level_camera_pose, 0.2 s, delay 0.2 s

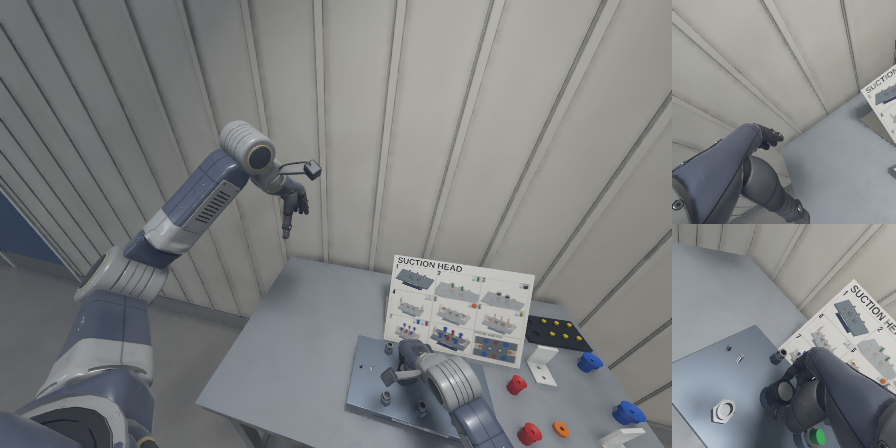R 183 651 294, -1 100 0, -3 0 100, 18, tips 14 25 124, 14 70 125, 7 45 63, -10 42 56, -22 42 51. L -102 299 484, 0 100 0, -25 0 -97, 96, tips 15 12 123, 21 -106 124, 4 -106 125, -13 -107 122, -28 -104 102. Base. Camera 766, 0 54 84, 100 0 0
R546663324499600500497500600018t500500500i500500500m500500500r500500500l500500500 L475575371500600500475500403096t500500500i500500500m500500500r500500500l500500500 B500500500

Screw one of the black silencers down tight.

R546663324500600500544500590003t504529490i505471489r500500499 L474575371500600500475500403096
